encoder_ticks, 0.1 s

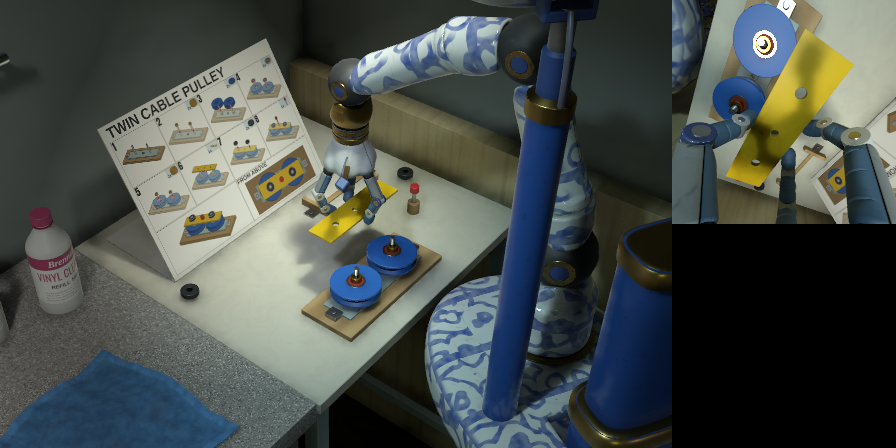R joints -56 9 -20 115 3 56 4, 360 230 131, 1 0 -100, 86 51 1, 50, tips 0 -41 147, 22 19 144, -21 19 144. Torso joints 521. Base. Camera -831 706 1130, 73 -28 -63, -35 -94 0
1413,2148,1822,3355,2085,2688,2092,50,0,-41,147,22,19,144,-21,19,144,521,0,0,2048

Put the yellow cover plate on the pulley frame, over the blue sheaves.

1371,2089,1850,3430,2062,2675,2172,35,0,-23,142,17,8,141,-16,8,141,521,0,0,2048
